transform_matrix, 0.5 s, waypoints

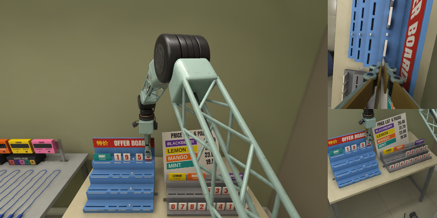R 872 310 271, 0 0 -100, 100 0 0, 4. Base. Camera 72 210 858, 94 0 -34, 0 -100 0
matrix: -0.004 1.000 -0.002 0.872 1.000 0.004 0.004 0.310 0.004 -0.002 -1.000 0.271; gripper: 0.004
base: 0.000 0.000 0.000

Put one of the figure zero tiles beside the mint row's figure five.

matrix: -0.005 1.000 -0.002 0.872 1.000 0.005 0.005 0.310 0.005 -0.002 -1.000 0.259; gripper: 0.000
